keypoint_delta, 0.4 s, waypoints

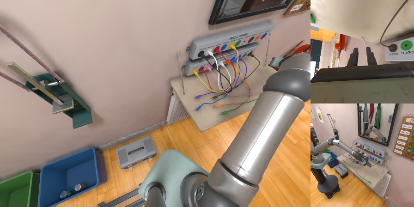R 733 485 569, 43 64 64, -86 9 50, 21. Camera 1476, 0 85 52, 100 0 0

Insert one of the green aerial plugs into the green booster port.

R594539438534512425556505461
